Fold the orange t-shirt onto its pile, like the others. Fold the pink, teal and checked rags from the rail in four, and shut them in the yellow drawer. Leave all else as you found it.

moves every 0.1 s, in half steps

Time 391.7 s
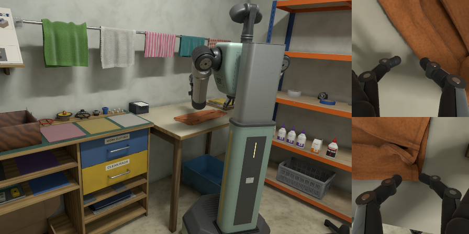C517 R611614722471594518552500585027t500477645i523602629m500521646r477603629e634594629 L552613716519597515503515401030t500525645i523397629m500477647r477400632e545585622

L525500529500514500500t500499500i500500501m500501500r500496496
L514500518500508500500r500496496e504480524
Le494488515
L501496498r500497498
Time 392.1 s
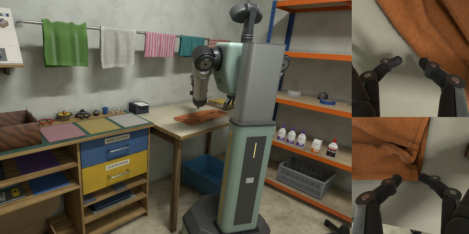C517 R611614722471594518552500585027t500477645i523602629m500521646r477603629e634594629 L555613719520597513498514401028t500524645i523398630m500478647r477400632e546581627

L509498506502506501500i500499499
L512498516502510501500r500497497
L510498511
L503498503500502500500i500498498r500499499
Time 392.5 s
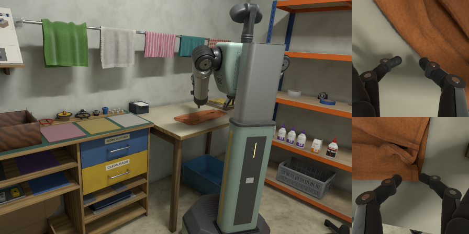C517 R611614722471594518552500585027t500477645i523602629m500521646r477603629e634594629 L557613722521597513493515401028t500524645i523399631m500478647r477397629e548579629

hold
hold
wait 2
R494498498 L495498497 B500500498
R486498498500498500500 L485498494500496500500 B500500494
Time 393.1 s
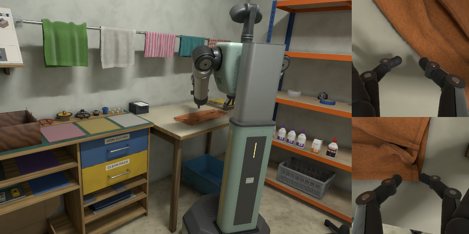C517 R611614722471594518552500585027t500477645i523602629m500521646r477603629e634594629 L557613722521597513493515401028t500524645i523399631m500478647r477397629e548579629

R477498500500496500500 L478498490 B500500490
R477498500500494500500 L478498490500496500500 B500500488
R484498500 L483498494 B500500491
R492498498 L491498496500498500500
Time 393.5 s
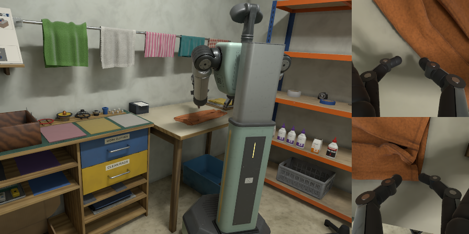C517 R611614722471594518552500586027t500477645i523602629m500521646r477603629e634593629 L557613722521597513493515401028t500524645i523399631m500478647r477397629e548581629

hold
hold
R499498498
hold
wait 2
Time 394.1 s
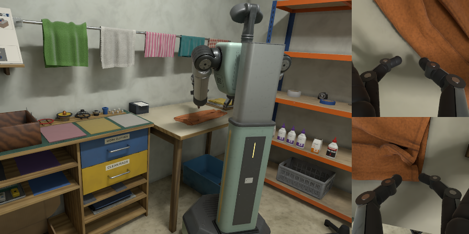C517 R611614722471594518552500585027t500477645i523602629m500521646r477603629e634593629 L557613722521597513493515401028t500524645i523399631m500478647r477397629e547581629

hold
Le493492511
Le490488516
Le490486516
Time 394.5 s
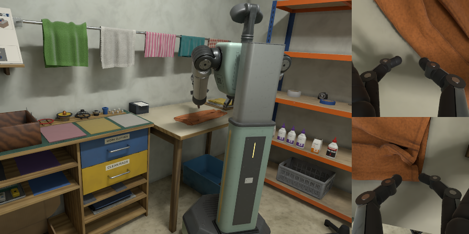C517 R611614722471594518552500585027t500477645i523602629m500521646r477603629e634593629 L557613722521597513493515401028t500524645i523399631m500478647r477397629e546580631

hold
Le497490512
hold
hold
